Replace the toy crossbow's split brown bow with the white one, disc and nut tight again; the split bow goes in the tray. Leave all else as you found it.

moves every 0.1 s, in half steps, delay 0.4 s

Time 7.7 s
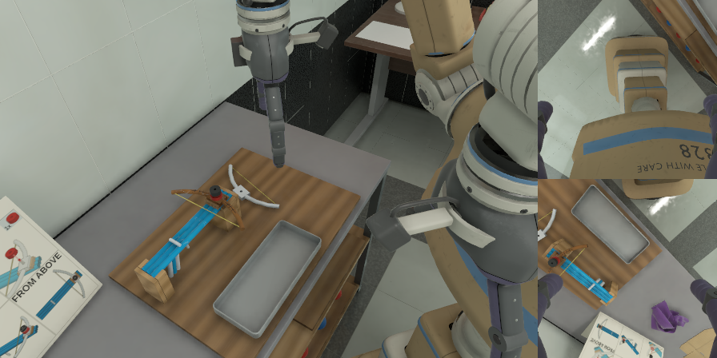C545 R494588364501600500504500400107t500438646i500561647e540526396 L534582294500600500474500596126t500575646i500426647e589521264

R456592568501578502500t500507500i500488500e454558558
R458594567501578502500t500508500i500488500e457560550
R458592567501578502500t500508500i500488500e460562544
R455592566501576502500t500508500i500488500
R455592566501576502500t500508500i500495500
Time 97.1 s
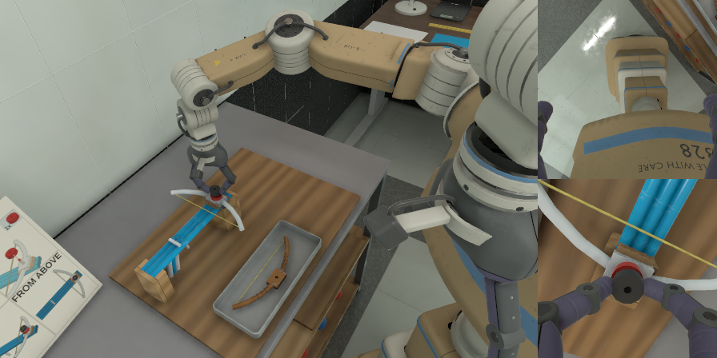C545 R458673416500600500408500540021t500481645i500519646e508587428 L534582294500600500474500596126t500575646i500426647e589521264

Ri500503500
Rt500498500
hold
R504496500501492502500t500499500i500502500
R504496500501454502500t500498500
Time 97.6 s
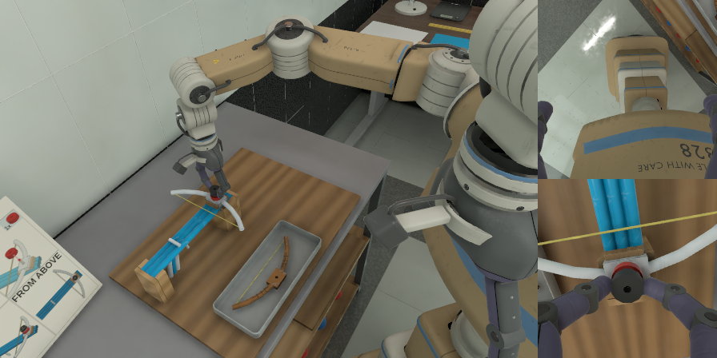C545 R458673416500600500431500572026t500478645i500521646e507588428 L534582294500600500474500596126t500575646i500426647e589521264

R505494498500414500500i500502500e498484495
R503494497500392500500
R504496498500388500500t500499501
R504496498500390500500
R504496498500388500500
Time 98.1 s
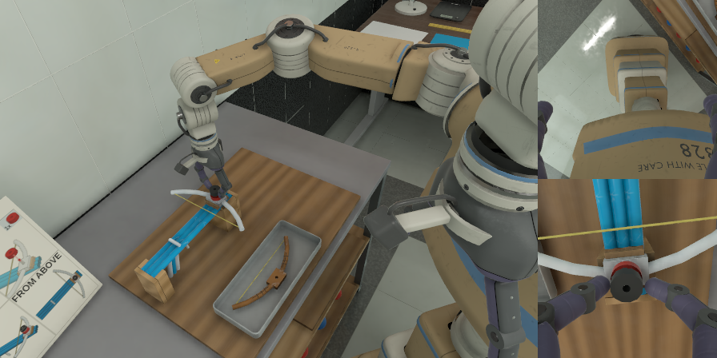C545 R458673416500600500417500556031t500476645i500523646e508587428 L534582295500600500474500596126t500575646i500426647e589521264

R504496498500390500500
R504496498500390500500e497480488
R504496498500390500500e498490495
R504496498501390502500
R504498498500388500500
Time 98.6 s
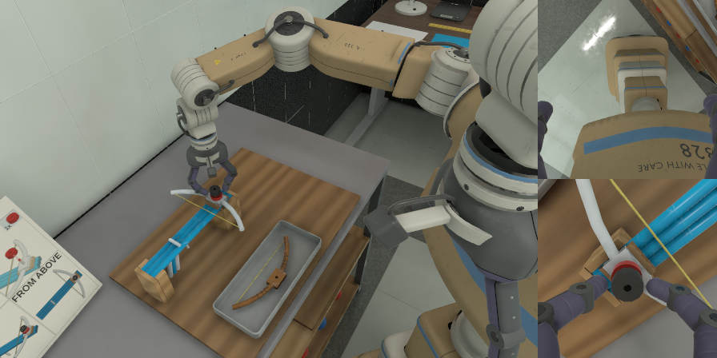C545 R458673416500600500409500458033t500475646i500524646e508584428 L534582295500600500474500596126t500575646i500426647e589521264

R504496498500388500500e498502495
R504494498500390500500
R504496498500388500500e497506499
R504496498500390500500
R504498500500390500500e497508497
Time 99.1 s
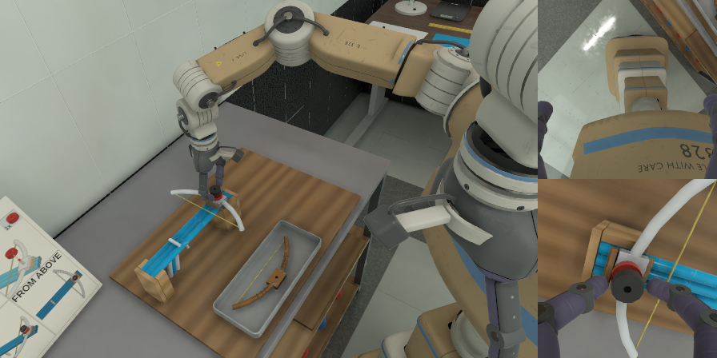C545 R458673416500600500487500401033t500475646i500524646e508581427 L534582295500600500474500596126t500575646i500426647e589521264

R504498498501388502500
R504496498501386502500e498504495
R504496498500388500500
R504496498500390500500e496502491
R503496497500390500500
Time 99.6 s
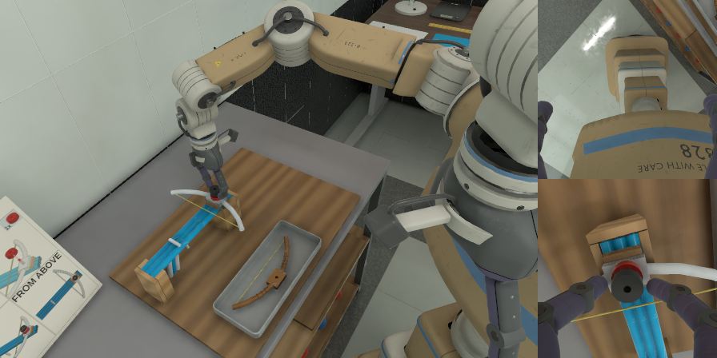C545 R458672416500600499577499436033t500475646i500524646e508582427 L534582294500600500474500596126t500575646i500426647e589521263

R504496498500388500500e497504499
R504496498501388502500
R504496500500388500500e498502496
R504496498500390500500e497504493
R504496498500396500500t500506500i500496501
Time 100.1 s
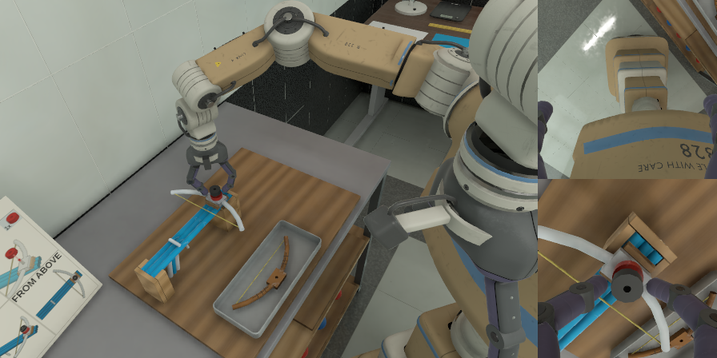C545 R458673416501600500595499532033t500475646i500524646e507581427 L534582294500600500474500596126t500575646i500426647e589521264

R504498498500434500500e497506499
Ri500496500
R504500500500496500500t500503499i500496499
R504500498500508500500t500510496i500486495
R504498498500546500500t500516493i500477490
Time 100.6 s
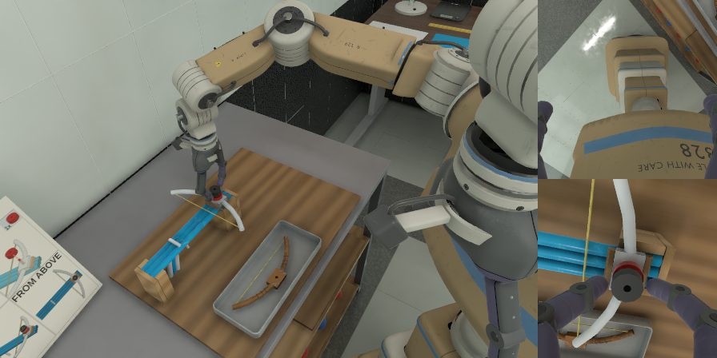C545 R458672416500600500528500596029t500478646i500523647e507581427 L534582295500600500474500596126t500575646i500426647e589521264

R504498498500586500500t500517493i500476490
R504496500500608500500t500518493i500474489
R504496498500610500500t500519492i500472487
R504496498500610500500t500520491i500471486
R504496498502610499500i500471487e495504494
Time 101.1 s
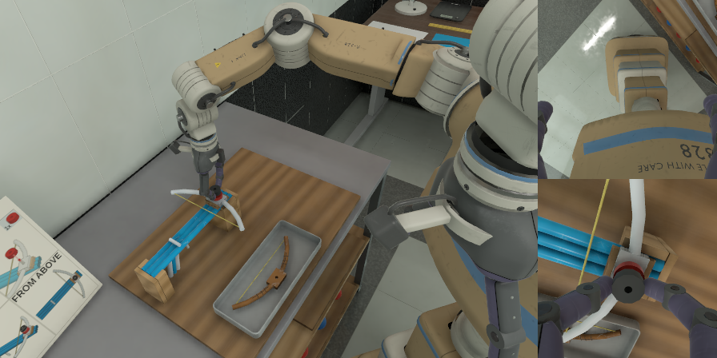C545 R458673416500600500544500590021t500482645i500520646e507584427 L534582294500600500474500596126t500575646i500426647e589521264

R504496498502612499500t500519492i500472487
R504496498501610502500e500500496
R504498498501612502500 Le497500503
R504496498500610500500e497498493
R504496498500614500500
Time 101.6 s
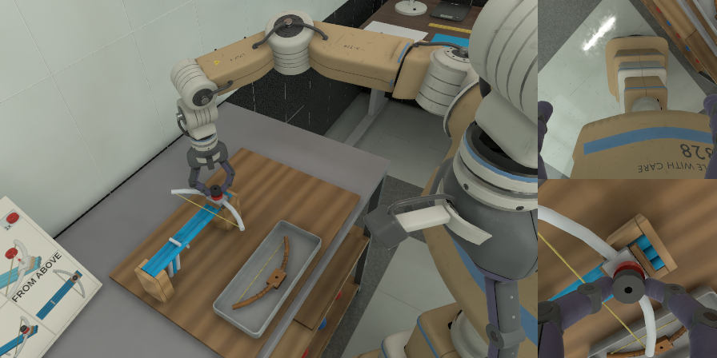C545 R458673416501600500599499511021t500482645i500519646e507586428 L534582295500600500474500596126t500575646i500426647e589521264

R504496498500612500500e498498495
R505498498500610500500
R505496498500610500500e498498495
R504496498500610500500
R504496498500612500500e497500493
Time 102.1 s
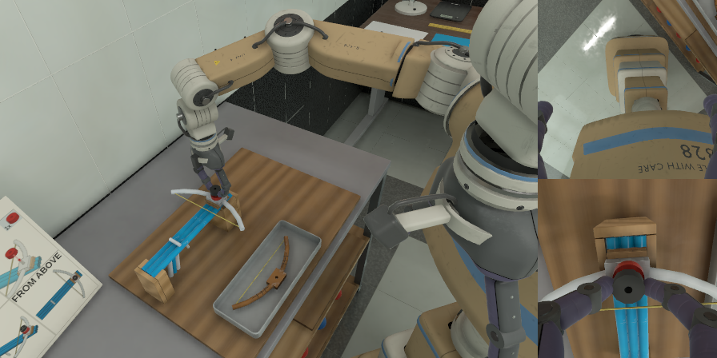C545 R458673416500600500561500421021t500482645i500519646e508586428 L534582294500600500474500596126t500575646i500426647e589521263

R504498498500610500500
R504496498500610500500e497500493
R504496498498610501500
R503496497500610500500e496498495
R504496498500610500500
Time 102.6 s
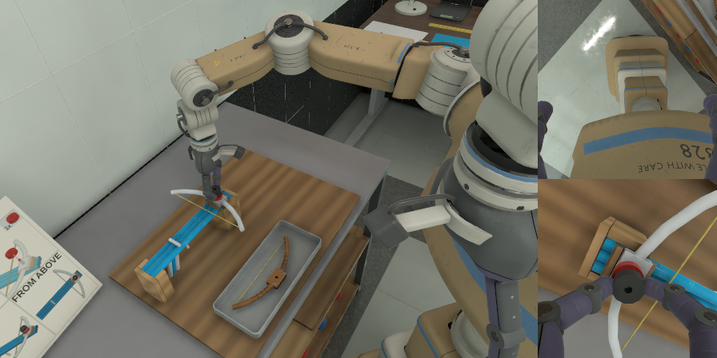C545 R458673416500600500466500406021t500482645i500519646e507586428 L534582294500600500474500596126t500575646i500426647e589521264

R503496497500610500500e497498497
R504498498500614500500
R504496498501610502500e500502496
R504496498501610502500
R504496498500604500500t500514495i500479492
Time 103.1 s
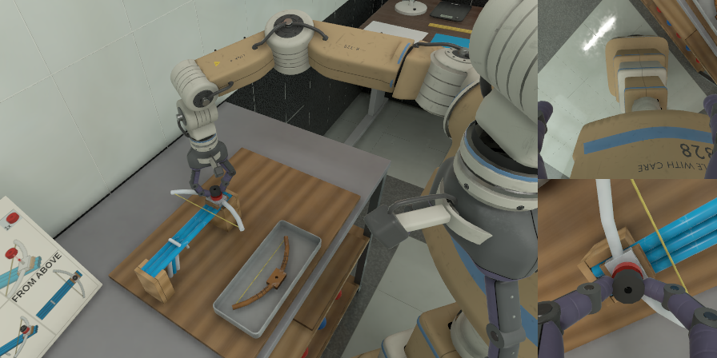C545 R458673416500600500402500479021t500482645i500519646e507586428 L534582294500600500474500596126t500575646i500426647e589521264

R504496498500568500500t500505498i500493498
R504494498t500499500i500501500
Rt500497500i500503500
R504496498500500500500t500496500i500503500
R504496498
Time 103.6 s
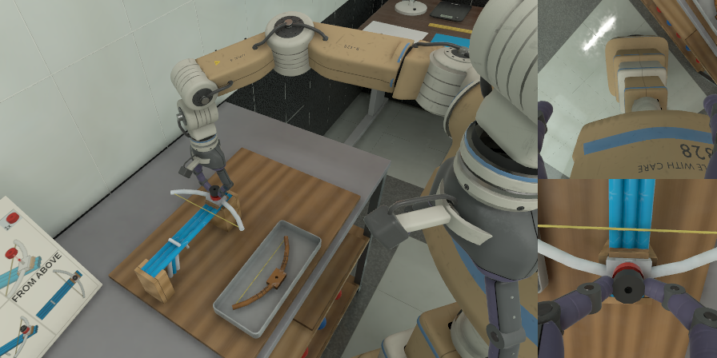C545 R458673416500600500427500568021t500481646i500519646e507588428 L534582294500600500474500596126t500575646i500426647e589521263

Rt500498500
R504496498500492500500t500498500i500501500
R504496498500454500500i500501500
R504494498500414500500t500498500i500501500
R504494498500394500500i500501500e497486497
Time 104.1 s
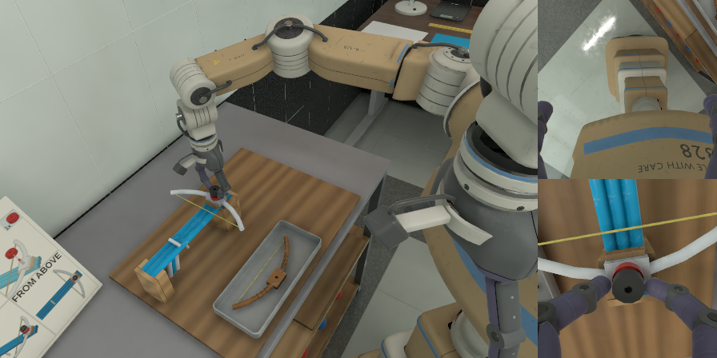C545 R458673416500600500430500572029t500477646i500523646e507588428 L534582294500600500474500596126t500575646i500426647e589521263

R504496498500392500500
R504496498500390500500
R504496498500390500500e498484496
R504496498498388501500
R504496498498390501500
